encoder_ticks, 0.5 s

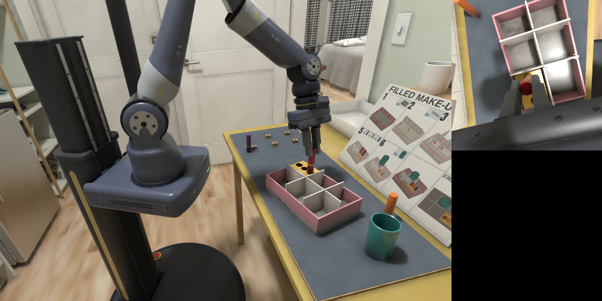R joints -23 34 95 -23 48 88, 488 113 930, 18 -23 -96, -76 -65 1, 17. Torso joints 509. Base. Camera 427 -532 1278, -25 84 -48, 97 25 -7
1786,2440,3133,1791,2592,3045,17,509,0,0,2048

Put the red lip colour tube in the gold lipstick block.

1786,2487,3142,1768,2540,3077,0,510,0,0,2048
